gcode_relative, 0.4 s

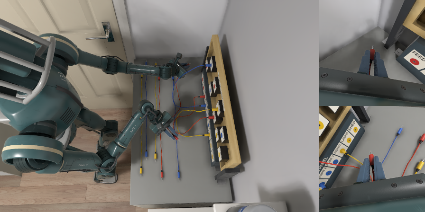R 545 -71 122, 60 -45 -66, -72 -66 -21, 11. L 641 364 84, 60 57 -56, 63 -77 -11, 11. Base. Camera 492 -411 1173, -1 43 -90, 100 -3 -3

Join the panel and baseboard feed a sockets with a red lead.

T1 G91 G1 X6.3 Y59.4 Z53.3 A8.2 B-5.8 C10.9 S0.3
T2 G91 G1 X-14.6 Y-23.5 Z41.1 A4.6 B2.6 C-11.1 S0.0
